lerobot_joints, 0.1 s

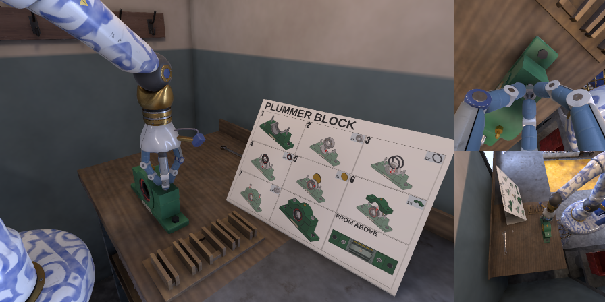R joints 72 15 69 122 -17 53 -165, 403 -63 962, 0 1 -100, -99 16 0, 13, tips 0 -14 146, 13 7 146, -13 7 146. Torso joints 496. Base. Camera 51 -475 1292, 75 50 -43, 56 -83 1
{"j1.pos": 72.1, "j2.pos": 14.8, "j3.pos": 68.5, "j4.pos": 122.3, "j5.pos": -16.9, "j6.pos": 53.4, "j7.pos": -164.8, "grip.pos": 9, "thumb_x.pos": 0.0, "thumb_y.pos": -13.7, "thumb_z.pos": 146.1, "index_x.pos": 12.7, "index_y.pos": 7.2, "index_z.pos": 146.3, "middle_x.pos": -12.8, "middle_y.pos": 7.2, "middle_z.pos": 146.3, "t1.pos": 496.1, "forward.pos": 0.0, "left.pos": 0.0, "turn_left.pos": 0.0}

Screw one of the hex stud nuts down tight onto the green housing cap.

{"j1.pos": 71.4, "j2.pos": 15.3, "j3.pos": 68.0, "j4.pos": 122.6, "j5.pos": -17.6, "j6.pos": 52.8, "j7.pos": -164.2, "grip.pos": 0, "thumb_x.pos": 0.0, "thumb_y.pos": -9.5, "thumb_z.pos": 144.2, "index_x.pos": 6.5, "index_y.pos": 3.8, "index_z.pos": 143.2, "middle_x.pos": -6.6, "middle_y.pos": 3.7, "middle_z.pos": 143.2, "t1.pos": 496.1, "forward.pos": 0.0, "left.pos": 0.0, "turn_left.pos": 0.0}
